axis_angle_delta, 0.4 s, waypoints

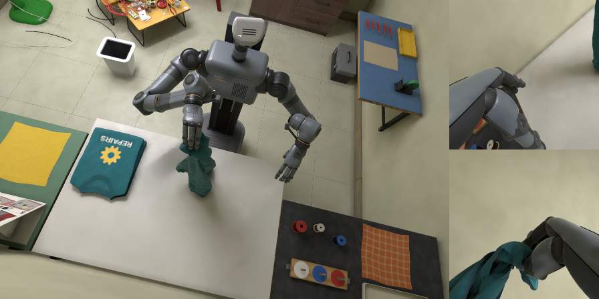R 561 -60 522, 74 15 -66, 65 13 75, 2, tips 16 38 123, 24 58 125, 6 56 128, -13 48 121. L 452 329 282, 11 -5 -99, -98 13 -12, 96, tips 17 13 122, 29 -106 123, 6 -107 125, -18 -107 121. Base. Camera 896 24 1324, -40 3 -92, -24 96 13

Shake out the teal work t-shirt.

right position: -0.3 0.0 8.0; rotation: 0.19 -0.98 0.02 10.0; gripper: 0.0; thumb: 0.7 3.9 -2.3; index: -0.2 -2.3 -1.1; middle: 0.0 -2.0 -1.1; ring: 0.0 0.1 0.0
left position: 0.6 0.0 0.9; rotation: -0.30 -0.66 -0.69 11.8
base: 0.0 0.0 0.0
